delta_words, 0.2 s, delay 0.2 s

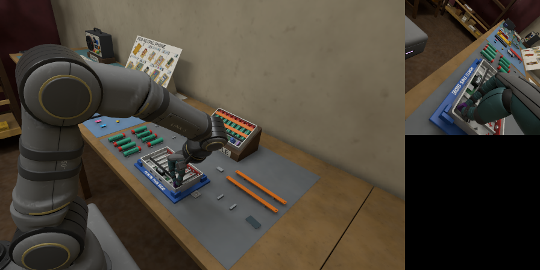R -48 465 512, -3 99 -10, -66 6 75, 0, tips 13 32 104, 14 47 105, 6 38 53. Base. Camera 508, 3 52 86, 100 -6 0

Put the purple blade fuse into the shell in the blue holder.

R left 1 down 7 away 1t501506498i501494497m500500500 B500500500
